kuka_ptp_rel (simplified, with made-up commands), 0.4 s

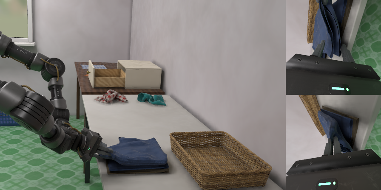R joints 65 21 -121 83 27 -47 6, 661 -88 88, 86 28 -42, -44 0 -90, 5. L joints 69 5 -141 75 24 -56 -151, 637 24 43, 87 -27 -42, -44 0 -90, 52. Torso joints 801. Base. Camera 508 -1363 666, 21 95 -24, 98 -20 6

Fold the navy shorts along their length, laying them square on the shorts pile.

R: GRIP(4.4)
L: PTP_REL {A1 0.77, A2 0.52, A3 0.94, A4 0.07, A5 -1.29, A6 0.89, A7 0.36}
L: GRIP(47.4)
